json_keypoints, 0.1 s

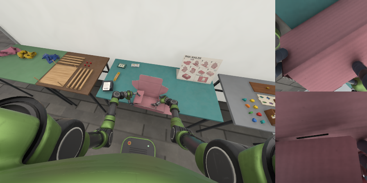R 583 -108 823, 11 80 -59, -99 17 3, 105, tips 0 -61 145, 12 60 146, -12 62 147. L 530 86 890, 8 -57 -82, 74 -52 43, 98, tips 0 56 146, 12 -57 146, -12 -61 146. Base. Camera 98 10 1748, 53 7 -85, 14 -99 0
{"right": {"points": [569.4, -204.0, 893.9, 644.8, -118.7, 820.6, 521.4, -97.9, 825.0], "thumb": [0.0, -61.5, 145.4], "index": [11.5, 60.2, 146.5], "middle": [-11.5, 61.5, 146.7]}, "left": {"points": [520.3, 154.8, 987.8, 573.4, 55.8, 915.2, 486.3, 117.1, 864.0], "thumb": [0.0, 56.3, 146.4], "index": [11.5, -57.0, 146.5], "middle": [-11.5, -60.8, 146.2]}, "base": [0.0, 0.0, 0.000]}

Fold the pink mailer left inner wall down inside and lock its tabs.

{"right": {"points": [562.6, -199.4, 885.4, 638.3, -114.2, 812.1, 513.2, -97.6, 810.7], "thumb": [0.0, -60.7, 146.4], "index": [11.5, 64.8, 145.9], "middle": [-11.5, 61.4, 146.6]}, "left": {"points": [528.5, 139.8, 987.0, 566.7, 53.3, 897.7, 494.7, 113.9, 864.2], "thumb": [0.0, 53.2, 146.6], "index": [11.5, -51.4, 147.3], "middle": [-11.5, -52.0, 147.3]}, "base": [0.0, -0.2, -0.001]}
